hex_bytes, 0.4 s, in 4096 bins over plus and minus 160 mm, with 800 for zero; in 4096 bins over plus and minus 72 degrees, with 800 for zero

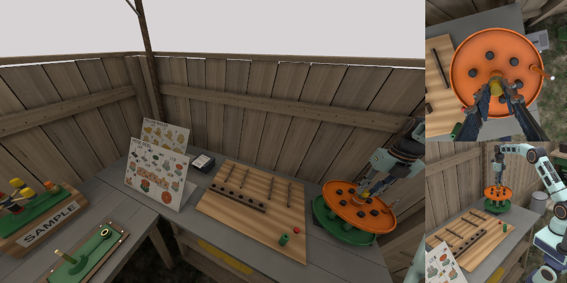R 621 486 357, 0 100 0, 91 0 -42, 25. Base. Camera 728, 0 57 82, 100 0 0

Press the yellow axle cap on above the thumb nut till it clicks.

80280391C7FB7FE800FD9800800800
